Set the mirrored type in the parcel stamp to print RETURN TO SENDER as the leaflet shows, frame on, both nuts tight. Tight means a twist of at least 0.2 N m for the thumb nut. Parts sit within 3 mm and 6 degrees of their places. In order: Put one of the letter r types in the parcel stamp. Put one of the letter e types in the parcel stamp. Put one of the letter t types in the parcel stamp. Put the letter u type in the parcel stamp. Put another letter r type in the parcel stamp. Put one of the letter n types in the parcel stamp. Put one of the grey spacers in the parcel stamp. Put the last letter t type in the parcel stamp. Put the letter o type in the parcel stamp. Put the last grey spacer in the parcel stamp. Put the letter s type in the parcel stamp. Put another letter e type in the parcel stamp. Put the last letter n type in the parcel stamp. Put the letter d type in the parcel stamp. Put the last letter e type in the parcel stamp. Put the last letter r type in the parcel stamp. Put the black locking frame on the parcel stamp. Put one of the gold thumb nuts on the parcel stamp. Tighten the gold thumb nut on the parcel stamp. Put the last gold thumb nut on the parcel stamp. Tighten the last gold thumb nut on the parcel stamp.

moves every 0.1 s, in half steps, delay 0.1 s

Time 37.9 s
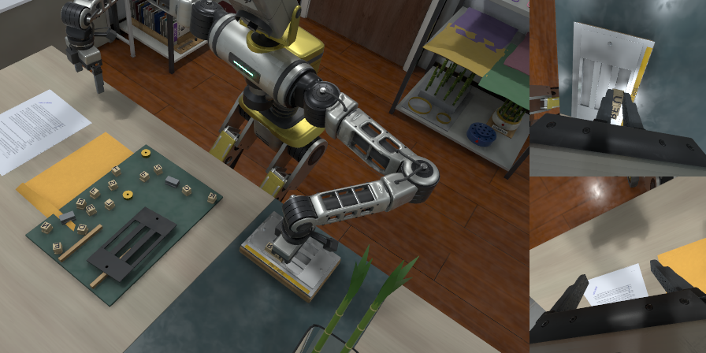C550 R400742528500600500569500427110e425692595 L550752395508599511440514421017e612693415

L498520500
L498516502
L498512500
L499508496
L498506498493500505500
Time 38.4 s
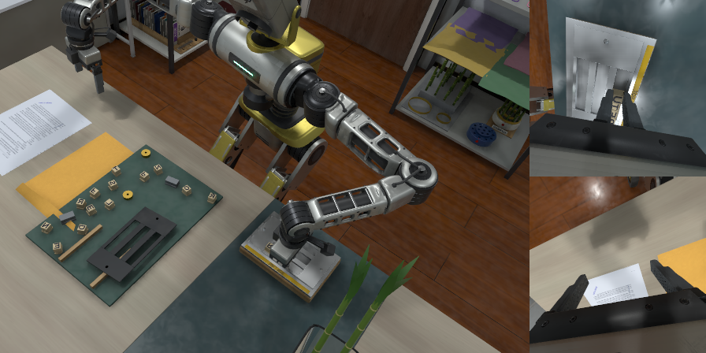C550 R400742528500600500569500427110e425692595 L549756395509599511440514421017e612694415

L498506502486498510500
L500506502484498512500
L500506502486500510500
hold
L498502502498500502500
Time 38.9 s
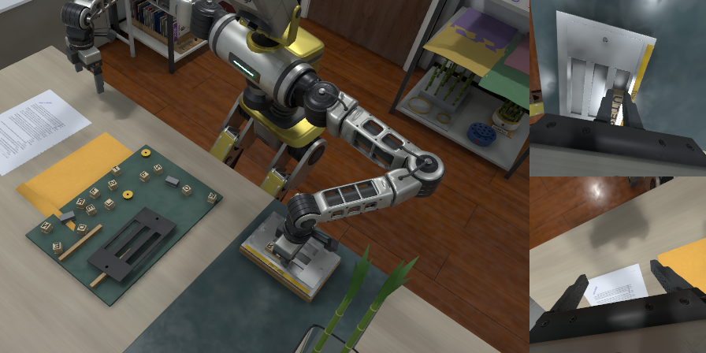C550 R400742528500600500569500427110e425692595 L549757395501600500440500420017e616692419

hold
L500500500
hold
L500500500502500502515
L498500500500500500510
L500500500500500500500
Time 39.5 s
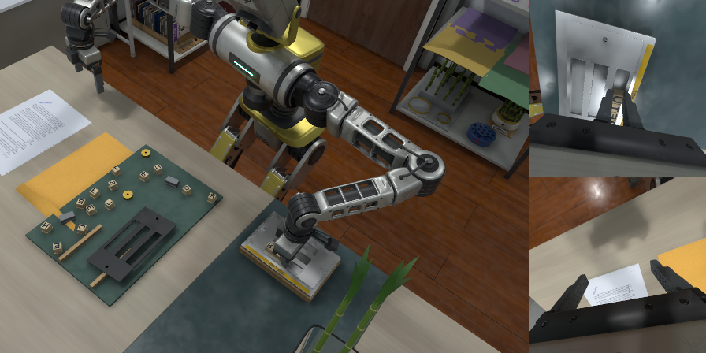C550 R400742528500600500569500427110e425692595 L549757395500600500440500420029e616692419

hold
L500498500
L500488500
L498474502500502500500
L493456509500512500500
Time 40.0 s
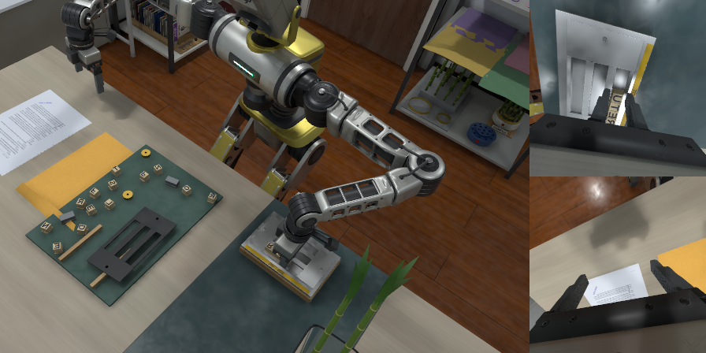C550 R400742528500600500569500427110e425692595 L549756395500600500440500420027e616692419

L483446518500528500500
L467462530500552500500
L455488542500574500500
L448504549500584500500
L448508551500584500500
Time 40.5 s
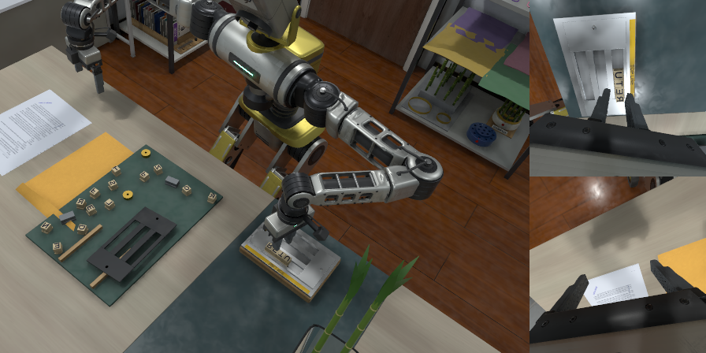C550 R400742528500600500569500427110e425692595 L542747401500600500415500448027e613692416

L448508551500584500500
L448508549500584500500e449512462
L448508549500582500500e445508464
L448506549500582500500
L448508551500584500500
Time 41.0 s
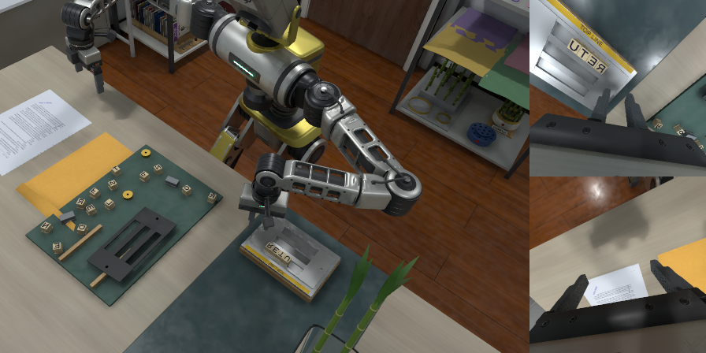C550 R400742528500600500569500427110e425692595 L528749415500600500403500525027e600696406

L448508551502584500500
L448508549502584500500
L448508549500584500500
L448506549500582500500
L448506549502582502500
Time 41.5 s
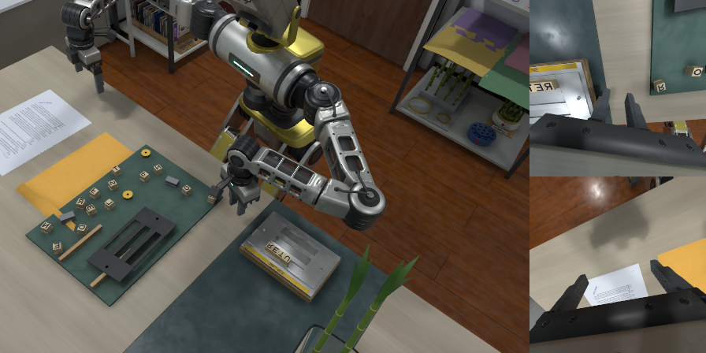C550 R400742528500600500569500427110e425692595 L514751429501600500451501587027e579701399

L448508549502584502500
L450510549500582500500e417506498
L455516544500572500500
L465522535500558500500
L481528519500534500500
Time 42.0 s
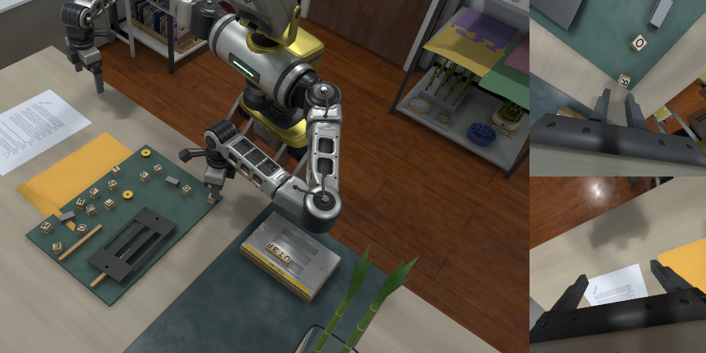C550 R400742528500600500569500427110e425692595 L500754442501600500524500597027e557704398

L493526507
L500516502502502502500
hold
L500500498
hold
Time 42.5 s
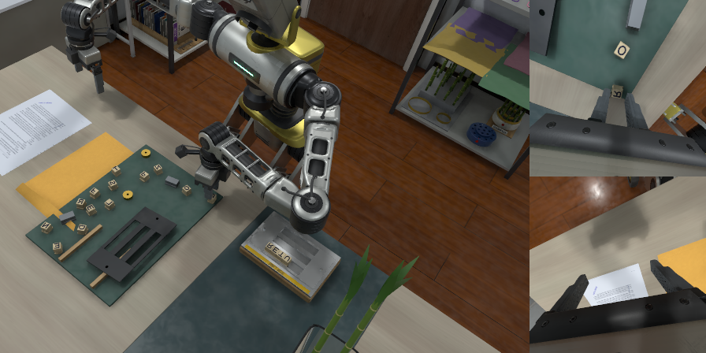C550 R400742528500600500569500427110e425692595 L498759445500600500539500592027e553707398

L500502500
L500512500500498500500
L500524500
L500528500500498500500
L502526500
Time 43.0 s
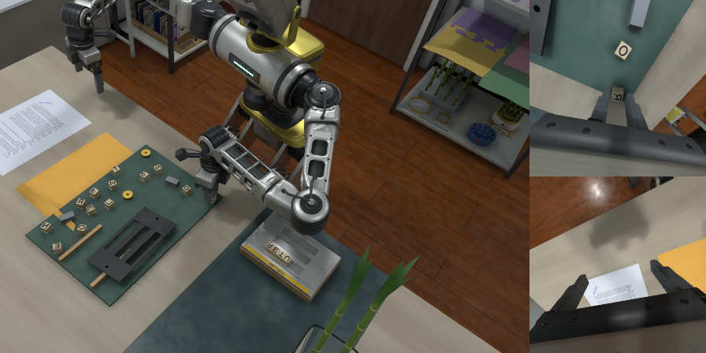C550 R400742528500600500569500427110e425692595 L498762445500600500538500592027e553708399

L500516500
L500506500
hold
hold
L500500500500500500486
hold
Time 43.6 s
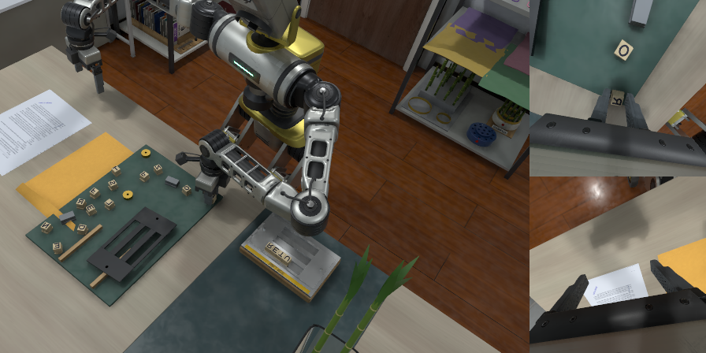C550 R400742528500600500569500427110e425692595 L498765445500600500538500593027e554710399

L500500500
hold
L500498500
L500486500
L500470500500498500500
L503448496500494500500
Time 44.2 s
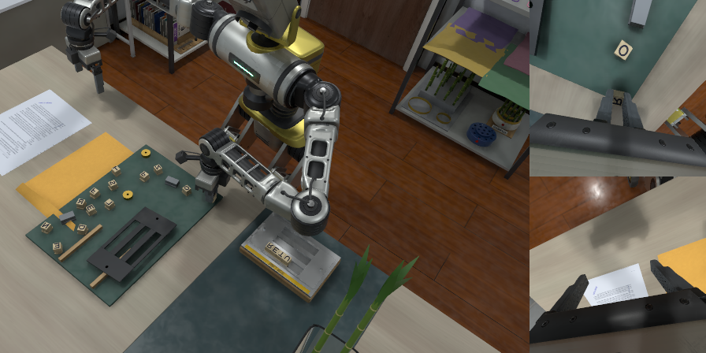C550 R400742528500600500569500427110e425692595 L498763445500600500538500593017e554710399

L509434491500486498500
L528444474500462498500
L545464458503434496500
L554484449503420496500
L556496446503416496500e592484505
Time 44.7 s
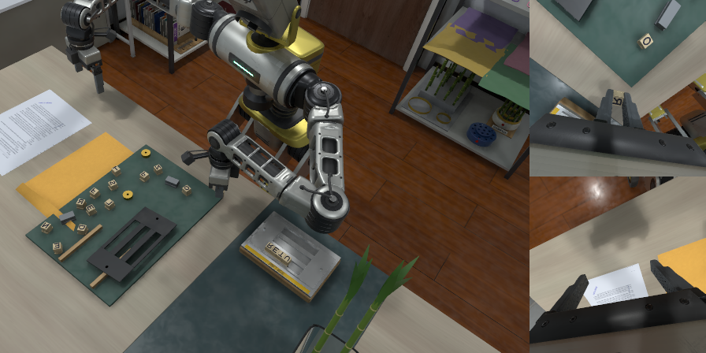C550 R400742528500600500569500427110e425692595 L505750438501600502501498600017e562703397

L558500446501414494500e592482509
L558500446501416494500
L556500448501416494500
L556500448501416492500
L556500446499416492500
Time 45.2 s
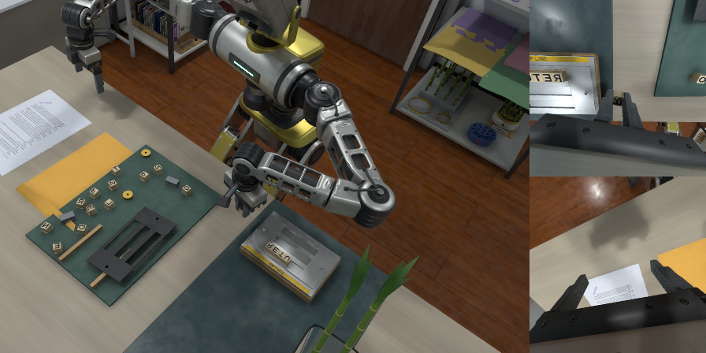C550 R400742528500600500569500427110e425692595 L521750423503600505428499570017e586699401

L556500446499416492500
L556500446499416492500
L556500448497416492500
L556500448497416490500
L556500446497416490500
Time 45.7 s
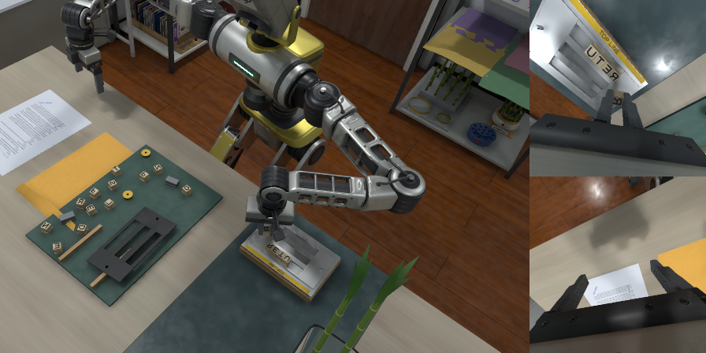C550 R400742528500600500569500427110e425692595 L536750408505600508400506497017e604696409

L556500446497416490500
L556500448497418490500
L551502453497426490500
L542504460497438492500
L526512474497462493500
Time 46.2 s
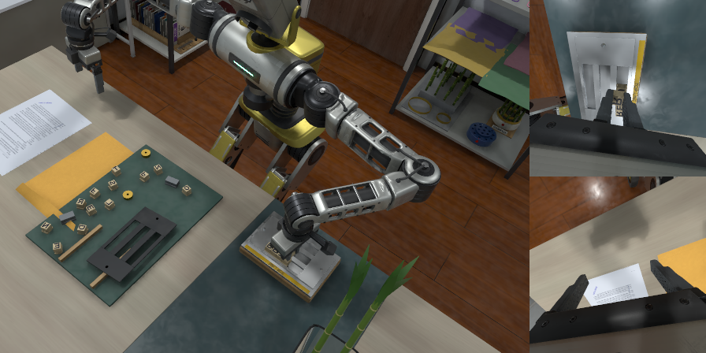C550 R400742528500600500569500427110e425692595 L551750395508599511430513430017e613693416

L512518488499482496500
L505512497
hold
hold
hold
L498510502
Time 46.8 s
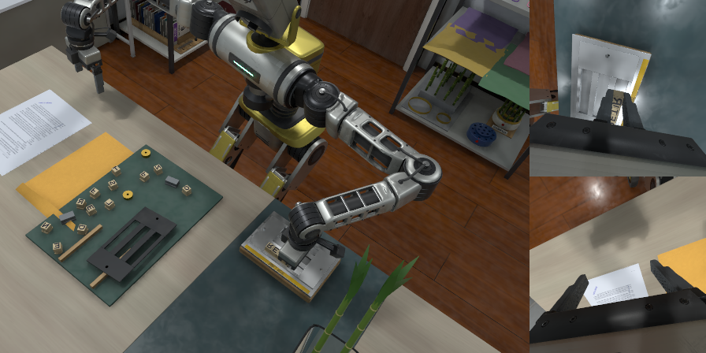C550 R400742528500600500569500427110e425692595 L554753392509599511441514421017e614693417

L498520502
L500520502
L500516500
L496512497
L495508495498500502500
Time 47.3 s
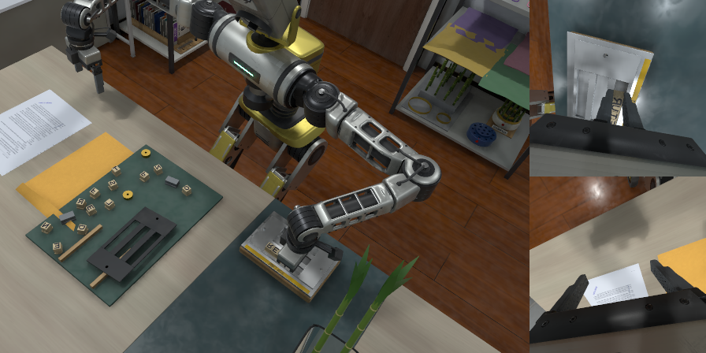C550 R400742528500600500569500427110e425692595 L554757392509599511441514421017e614693417

L498506498493500505500
L500506502488500510500
L500508502484500512500
L500506502486500510500
L500502502493500507500
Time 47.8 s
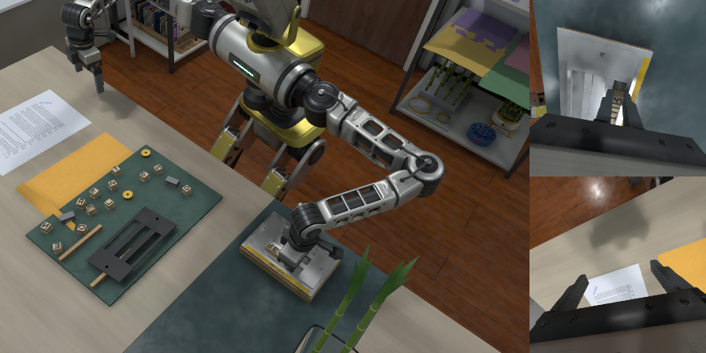C550 R400742528500600500569500427110e425692595 L553759392503600503440504420017e616692419

hold
hold
L500500502500500498515
L500500502500500500510
hold
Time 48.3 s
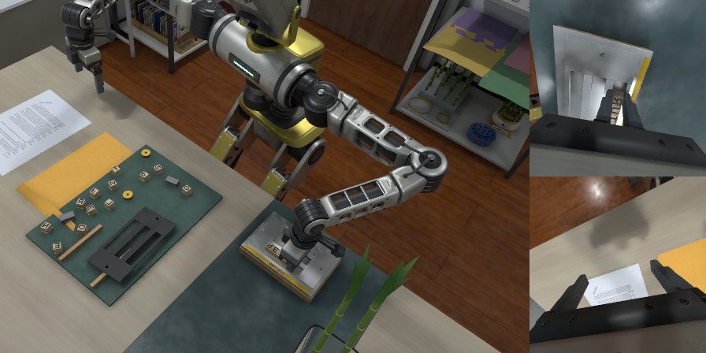C550 R400742528500600500569500427110e425692595 L553759393500600500440500420025e618691421

L500500498500500500500
L500498498
L500488500
L498472502
L486454510500508500500
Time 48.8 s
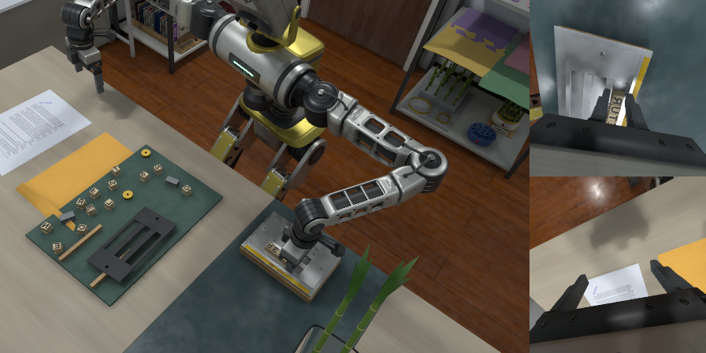C550 R400742528500600500569500427110e425692595 L553758392500600500440500420027e618691421

L470444524500516500500
L443462546500532500500
L420490563500546498500
L407504571500552498500
L404506575502554500500e412524437
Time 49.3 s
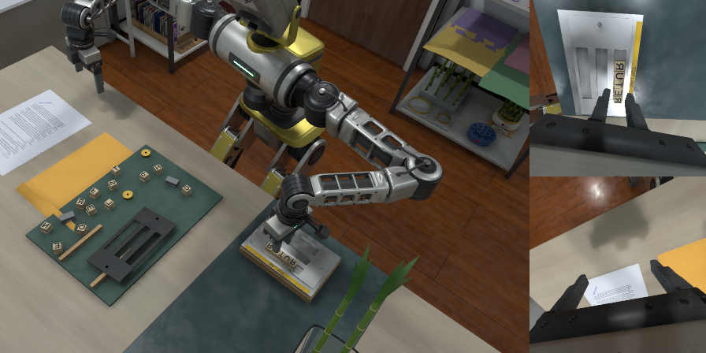C550 R400742528500600500569500427110e425692595 L541748402500600500423500436027e612693415

L406506577502554500500e400520441
L406506575500554502500e388518447
L404508575500554502500
L404506575500554500500
L404506575500554500500
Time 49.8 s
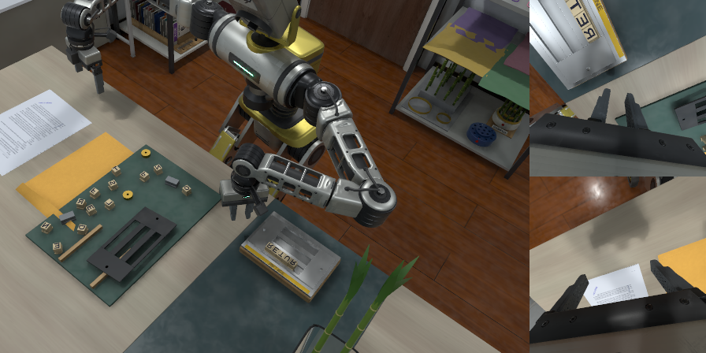C550 R400742528500600500569500427110e425692595 L515750422500600500402500482027e583700400

L406506575502552500500
L406506575502552502500
L404506575500554502500e370502519
L404506575500554502500
L404506577502554500500
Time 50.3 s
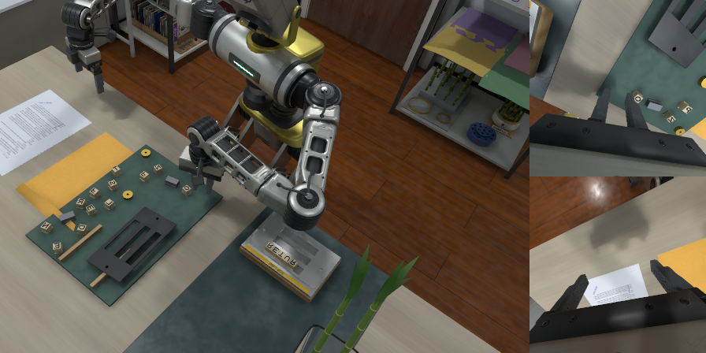C550 R400742528500600500569500427110e425692595 L489752443500600500405501533027e546704399

L404506575502554500500
L406506573500552502500
L418512565500546502500
L434522553502538502500
L461528531502522502500
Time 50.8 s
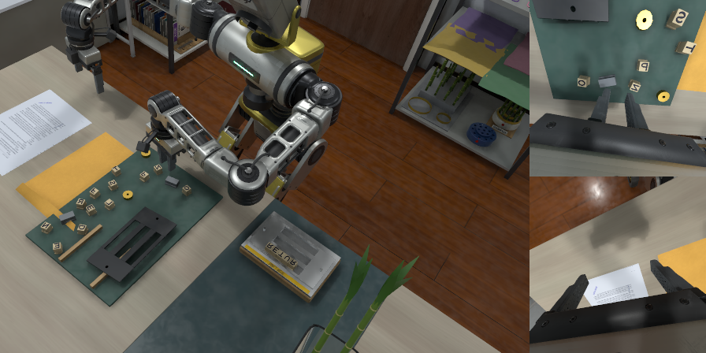C550 R400742528500600500569500427110e425692595 L464754463501600499432501573027e516704414

L484528510
L498518498
hold
hold
L500500500
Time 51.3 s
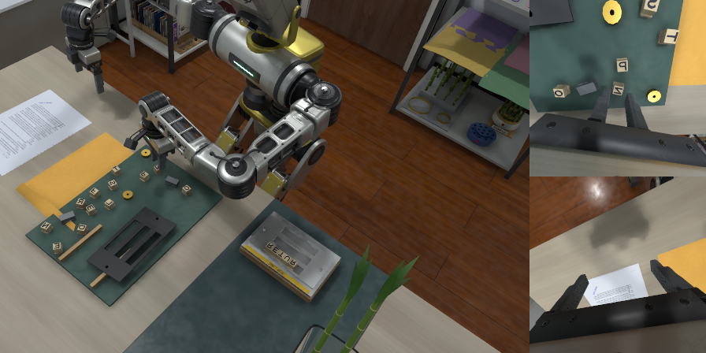C550 R400742528500600500569500427110e425692595 L459759467500600500440500580027e512706418

L500502500
L500512500
L500524500500498500500
L498528500
L498526500
L500516500
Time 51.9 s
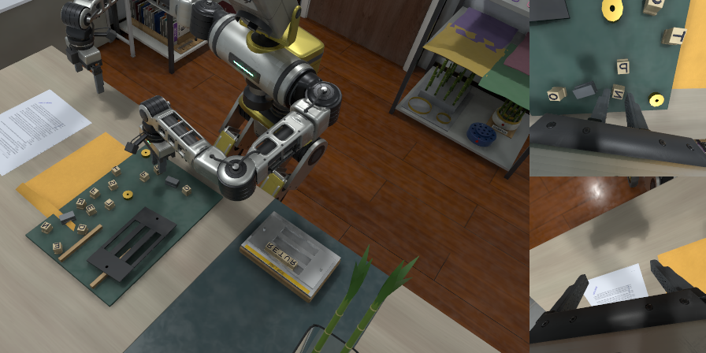C550 R400742528500600500569500427110e425692595 L459763467500600500439500579027e512708418

hold
hold
L500500500
L500500500500500500486
hold
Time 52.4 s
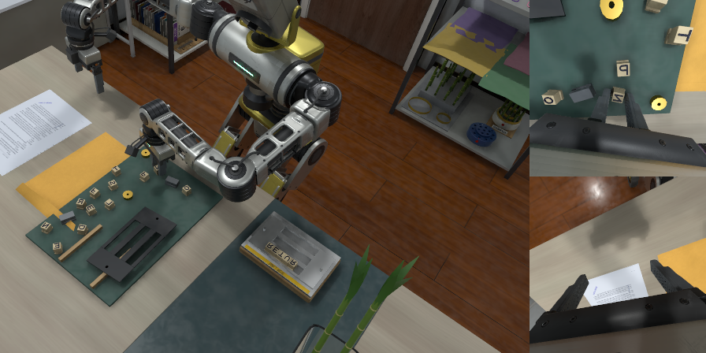C550 R400742528500600500569500427110e425692595 L459765467500600500439500579025e513709418

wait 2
L500498500
L500488500
L500472500
L502450498
L509434491500502500500
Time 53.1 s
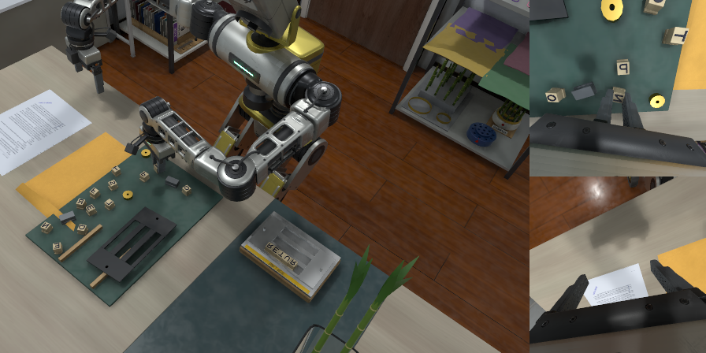C550 R400742528500600500569500427110e425692595 L459762467500600500439500579017e512708418

L537442471498514500500
L564462449498524500500
L582482435498532502500
L589494428498534502500
L592500427496536499500
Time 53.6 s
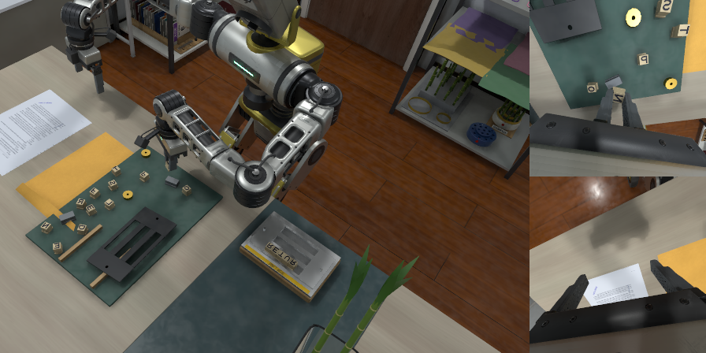C550 R400742528500600500569500427110e425692595 L471750457498600499452500588017e524701408

L594502427496536499500
L594502427496536499500
L594502427496536499500
L592502427496536499500
L592500427496534499500
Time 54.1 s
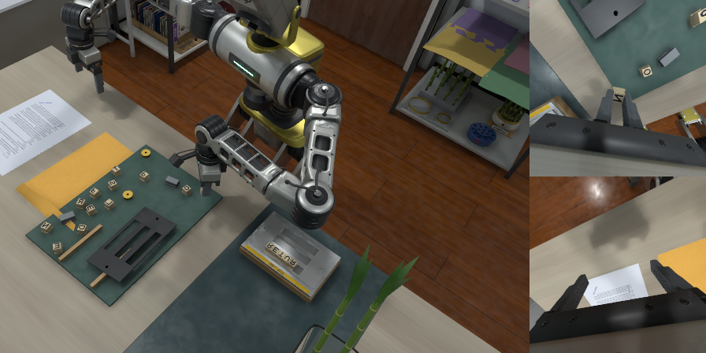C550 R400742528500600500569500427110e425692595 L496750437496600496484503599017e557700397

L594500427494534499500
L593500429494536499500
L591500428496536499500
L592500427496536499500
L594500427494536499500
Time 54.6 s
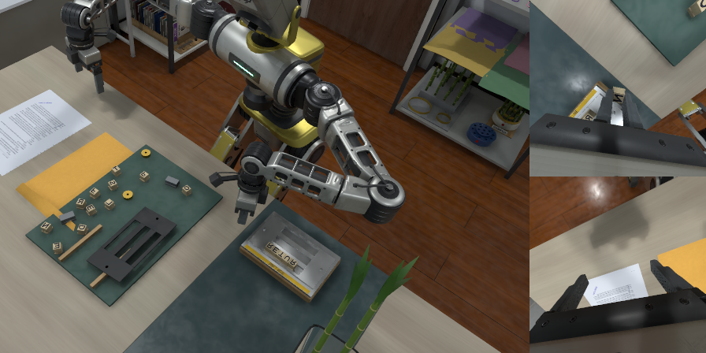C550 R400742528500600500569500427110e425692595 L522750417494600493517508598017e595697404

L593500429494536499500
L592500427494534499500
L589500428492534497500
L582502435494532497500e548492556
L569504445494528499500
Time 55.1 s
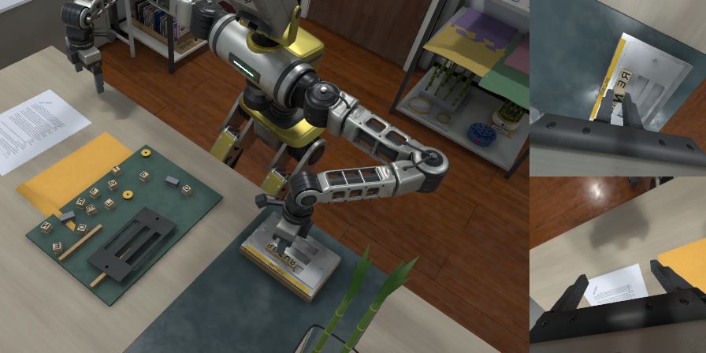C550 R400742528500600500569500427110e425692595 L547750397492599490548512587017e620691423

L541512466496518499500
L520518487498508498500
L507514497
hold
hold
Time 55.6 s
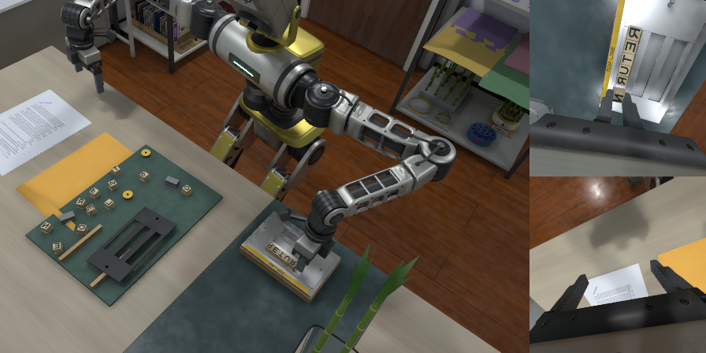C550 R400742528500600500569500427110e425692595 L557753389492599489560514579017e625690430

hold
L498508500
L496516501
L496518501
L498516502
L499512504
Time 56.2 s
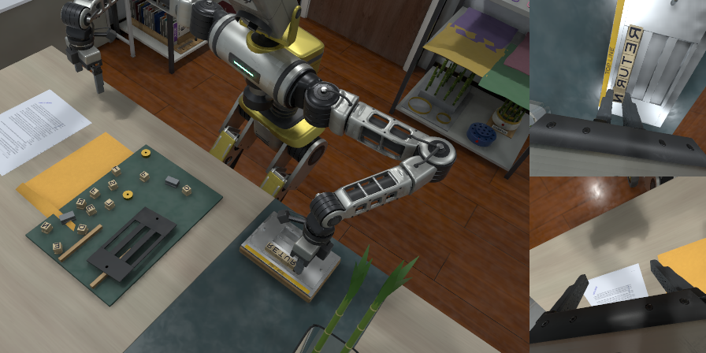C550 R400742528500600500569500427110e425692595 L557756389492599489560514579017e624690429

L501508504
L502506502507500497500
L500508500513500492500
L498508500516500488500
L498506500514500488500
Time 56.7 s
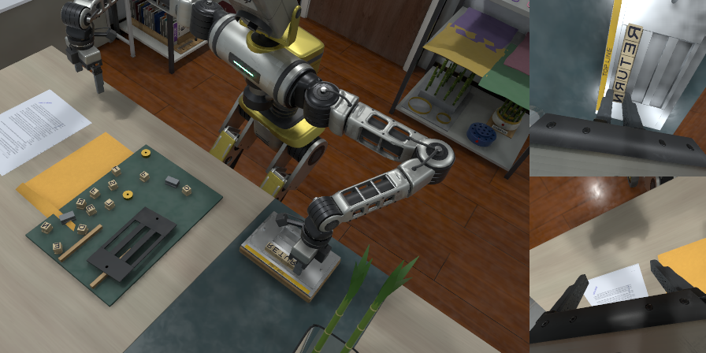C550 R400742528500600500569500427110e425692595 L557758390494600494560508580017e623690427

hold
L498500500502500498500
hold
hold
L500500500500500500514
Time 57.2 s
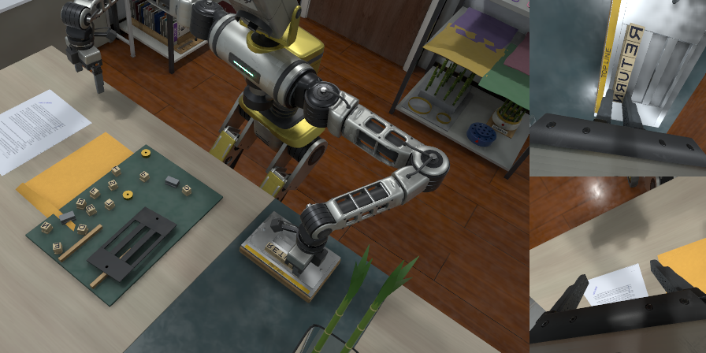C550 R400742528500600500569500427110e425692595 L557759390500600500560500580017e619692423

L500500500500500500510
hold
hold
L500498500
L500486500
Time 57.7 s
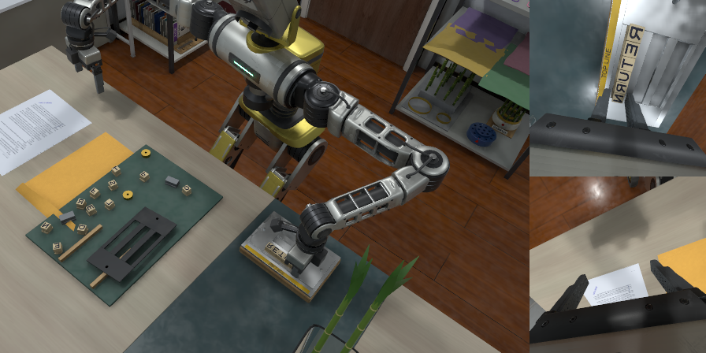C550 R400742528500600500569500427110e425692595 L556759390500600500560500580027e619692423

L498470502
L486454512500498500500
L468446526500496500500
L439464546500494500500
L414490564500492500500
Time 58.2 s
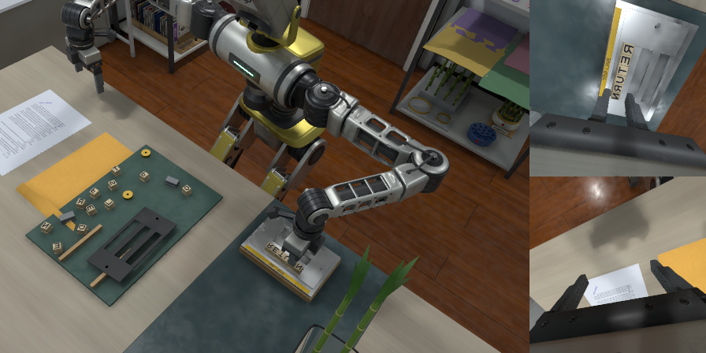C550 R400742528500600500569500427110e425692595 L551748394500600500558500581027e619691422

L402504575500492500500
L402508577500492500500
L402508575500492500500e402514435
L402508575502490500500e389510441
L402506575502490500500
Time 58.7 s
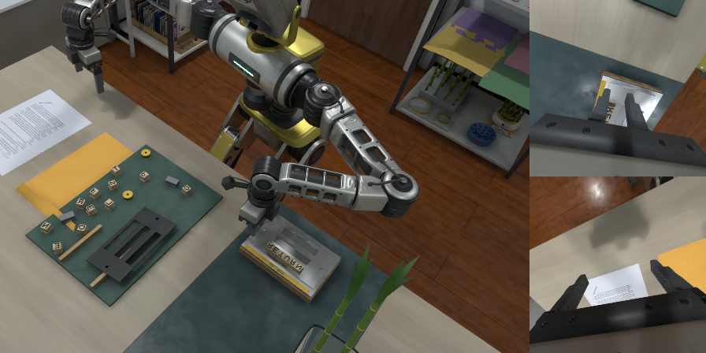C550 R400742528500600500569500427110e425692595 L525749414500600499552500585027e599696406

L402508577500490500500
L400506576500490502500
L402506577502492502500
L402508575502492500500e366508501
L402508575500490500500
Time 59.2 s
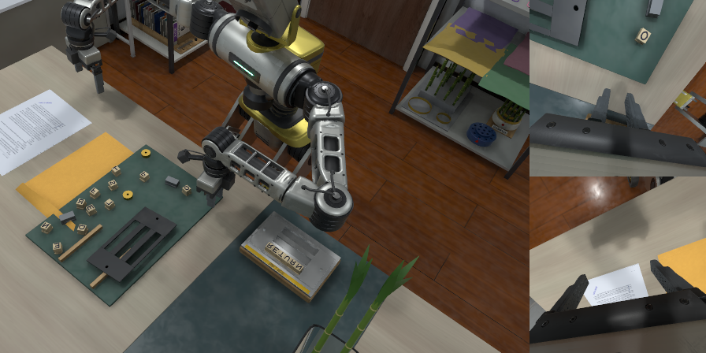C550 R400742528500600500569500427110e425692595 L498751435501600500545500589027e563700397

L400506574500490502500
L402506573500492502500
L413514566500492502500
L429522554500494502500
L459528530
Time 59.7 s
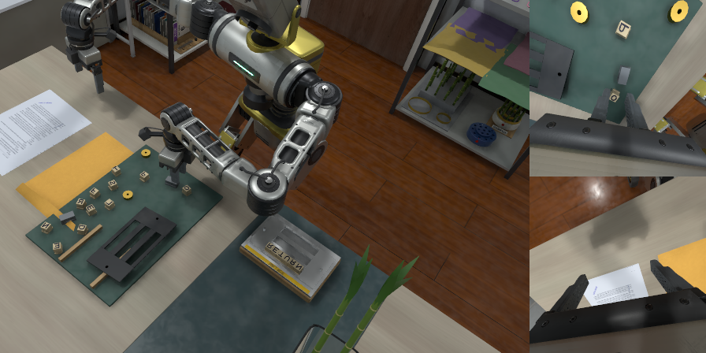C550 R400742528500600500569500427110e425692595 L473754454501600500537500593027e529702405

L487530508
L498518500
hold
hold
L500500498
hold
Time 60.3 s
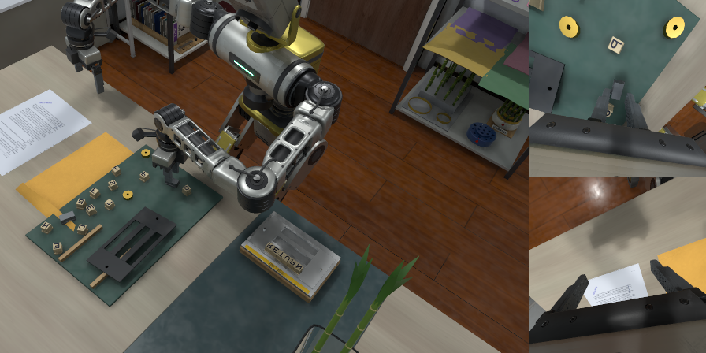C550 R400742528500600500569500427110e425692595 L469759456500600500537500593027e523705409

hold
L500512500
L500526500
L500530500
L500526500
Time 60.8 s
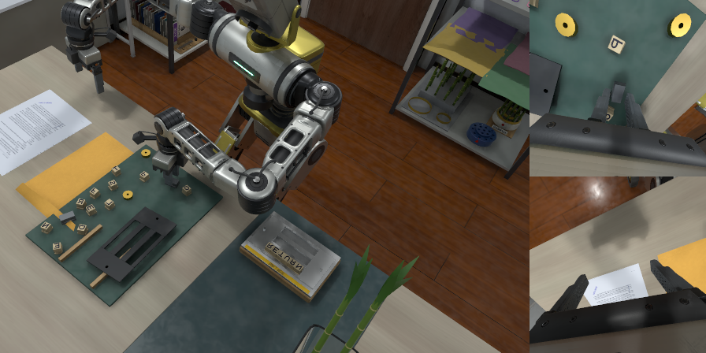C550 R400742528500600500569500427110e425692595 L469763456500600500537500593027e524707409

L500516500
hold
hold
hold
L500500500500500500486
hold
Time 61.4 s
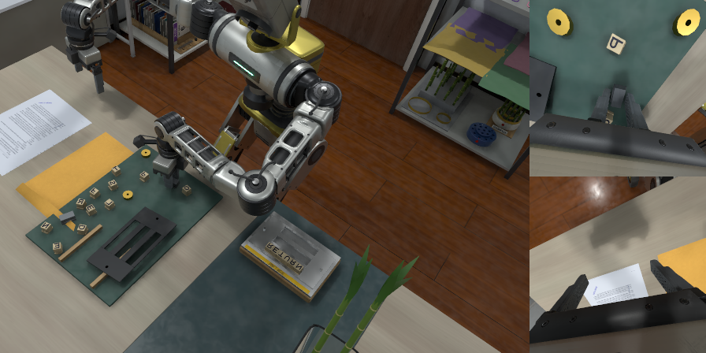C550 R400742528500600500569500427110e425692595 L469765456500600500537500593027e524709409

hold
hold
L500492500
L500480500
L502460498
L505436497
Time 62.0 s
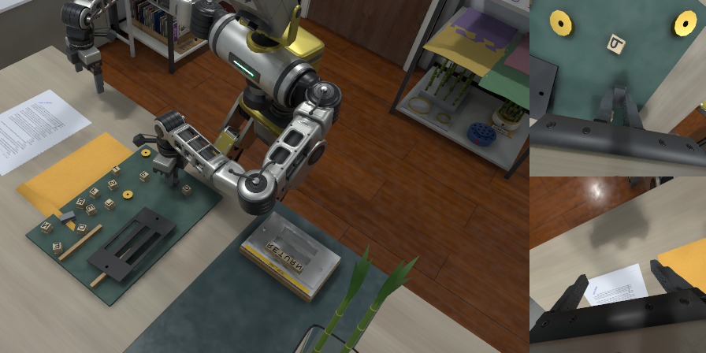C550 R400742528500600500569500427110e425692595 L469763456500600500537500593017e524708409

L525434483502502498500
L560454464505506497500
L586476448505508497500
L598490440505510497500
L602498436505510497500
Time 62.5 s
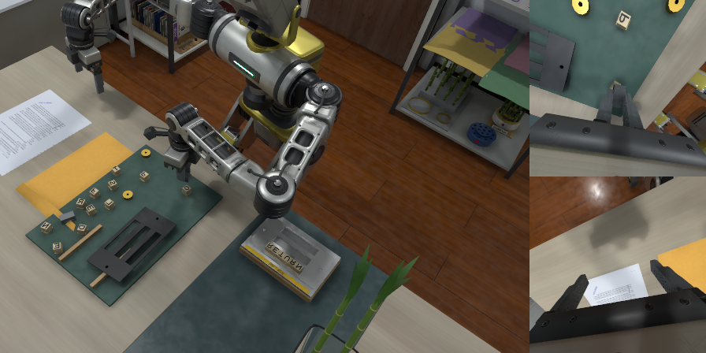C550 R400742528500600500569500427110e425692595 L481750449501600502540498592017e536701402

L604500436505510497500
L604502438505512495500
L602502438505512495500
L602502436505510497500
L604500436505510497500
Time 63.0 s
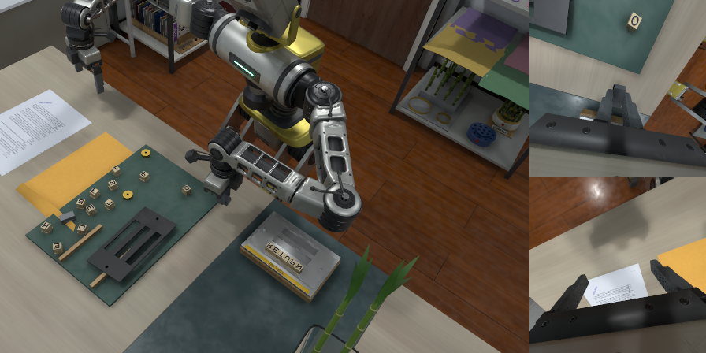C550 R400742528500600500569500427110e425692595 L509750432504600506549493587017e571700397

L604500438505510497500
L602500438505510497500
L596502439505510497500
L587502446505510497500
L564508461503508496500
